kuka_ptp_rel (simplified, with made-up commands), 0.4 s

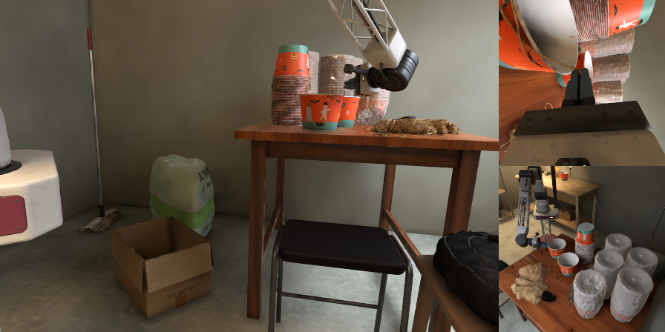R joints 4 29 47 52 84 80 -34, 1068 116 878, 13 97 -18, 8 17 98, 2. Camera 158 -619 802, 55 81 -19, 83 -55 2

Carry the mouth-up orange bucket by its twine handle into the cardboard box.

PTP_REL {A1 -1.24, A2 0.95, A3 -0.15, A4 -3.11, A5 -5.63, A6 7.66, A7 -1.19}
GRIP(5.9)
